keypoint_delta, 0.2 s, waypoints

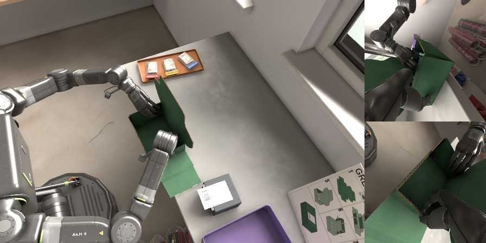R -22 1026 431, 39 90 -18, -37 33 87, 39, tips 19 44 124, 22 57 122, -1 141 112, -16 133 108, -28 100 105. L -127 1021 640, 59 80 8, -34 17 92, 16, tips 15 -39 123, 21 -72 125, 4 -69 125, -13 -67 122, -27 -67 109. Base. Camera 1817, 1 87 50, 100 -1 0

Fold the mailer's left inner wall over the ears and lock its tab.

R499512502496499504507493476t501521490i499488495m504493505r500500500l500500500 L500499501507497481496502512t505466482i500518495m500513496r501508497l500501500 B500500500
